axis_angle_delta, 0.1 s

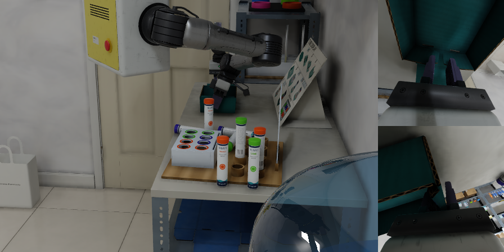R 399 50 898, -43 4 -90, -56 -79 23, 21. L 534 205 928, 0 0 -100, -81 58 0, 26. Base. Camera -742 -1607 1528, 49 80 -34, 85 -53 0

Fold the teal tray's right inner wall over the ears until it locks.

right position: -0.2 -0.2 -0.7; rotation: -0.60 0.79 0.12 0.5; gripper: 1.8
left position: -0.2 -0.1 -0.6; rotation: -0.37 0.93 -0.03 0.3; gripper: 2.8
base: 0.0 0.0 0.0
